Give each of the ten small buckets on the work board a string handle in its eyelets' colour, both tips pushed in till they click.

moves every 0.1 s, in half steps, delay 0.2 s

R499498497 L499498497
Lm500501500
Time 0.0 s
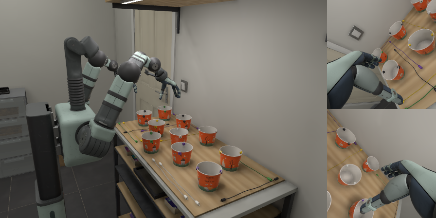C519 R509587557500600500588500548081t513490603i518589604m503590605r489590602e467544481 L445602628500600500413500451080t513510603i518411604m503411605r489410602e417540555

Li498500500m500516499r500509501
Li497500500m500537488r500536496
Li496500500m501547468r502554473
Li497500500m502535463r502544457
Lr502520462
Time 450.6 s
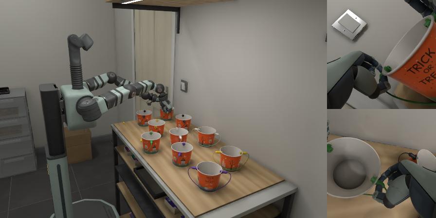C519 R507649669472592527592534480001t513528590i516546592m506538553r491536547e447595609 L512650703554584505416554502001t513471590i516452592m506462553r492464547e401592697

R493498501496500464500 L499498484505502534500
R493498501495498462500 L497498483501502512500
R495498502495498466500 L498498481496502485500
R496498504499500488500 L495498484496502469500
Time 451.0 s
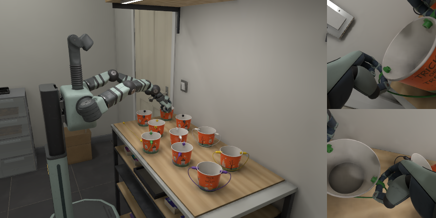C519 R507650669492597524597513479001t512528590i516546592m506538553r491536547e447589608 L511650702534594508406534503001t512471590i516453592m506462553r492464547e406587691

R496498504503500513500 L496498487496502469500t506486492
R496500503502498505500 L499500484498502490500
R497500501499498484500e497508505 L503498481502502514500
R494498499498498481500 L504494479502502519500
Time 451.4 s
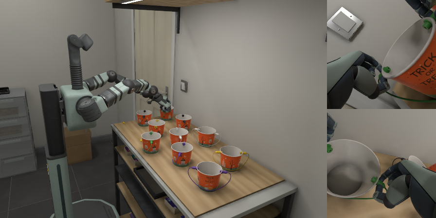C519 R507649669498597523597507479001t512528590i516546592m506538553r491536547e446587608 L511650702549587506413549502001t512471590i516453592m506462553r492464547e402589695

L501496480502502510500
hold
R496498504
L499498484
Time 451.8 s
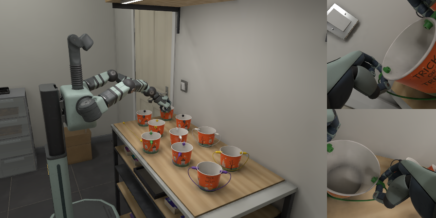C519 R507649669505597522598499479001t512529590i516546592m506538553r491536547e447587607 L511650702542590507409542503001t513471590i516453592m506462553r492464547e404588693

hold
R496500500501498498500
R496498498501496498500 L501498485500506500500
R497498496501492498500t503512495i503487492 L501498489500510500500t504489494i502512492
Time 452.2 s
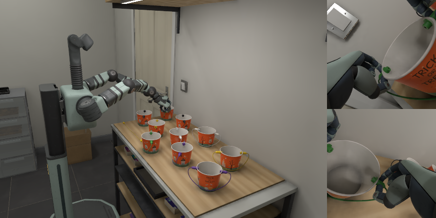C519 R507649669505597522598499479001t512529590i516546592m506538553r491536547e446587608 L511650702542590507409542503001t513471590i516453592m506462553r492464547e404587693

R496498496500490500500t501504499i501495498 L502498492500510500500t502496499i501505498
R496498494500492500500t499500500i500500501 L501498494500508500500t499500500i499500500
Rt499499500i500501500 Lt499501500i499499500
hold
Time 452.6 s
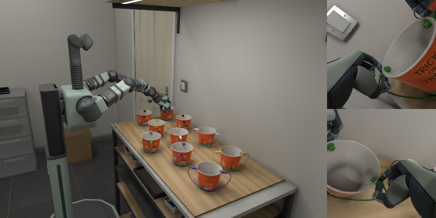C519 R507649669505597523599499484002t512528590i515547593m506538553r491536547e448584605 L512650702543590504410543507001t513472590i516453592m506462553r492464547e404589694

Rt500499499i500500498 Lt500501499i500499499
Rt500497499i500502499 L497496496t500503499i500497499
R498498495t500493500i499508499m500499503r500499502 Lt501508501i500492499m500501503r500501502
R498494495t501491500i499511499m500500505r500498505 L496492498t501508501i499491499m500501506r500501504
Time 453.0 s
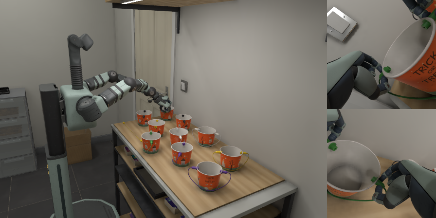C519 R507649669505597523599499485005t512526590i515549592m506538553r491536547e449584604 L512650702543590504410543509004t512473590i515450592m506462553r492464547e404589694

R498476490t502495501i499507500m500500505r500498506 L491476500t501504501i499494500m500501506r500501504
R496458482t502500501m500500505r500499505 L487454504t501500500m500500505r500501505
R493448470500498500500m500499504r500499504 L492438516499500502500m500500504r500501504
R493446456500496500500t501502500m500499503 L494430521498498504500r500501504
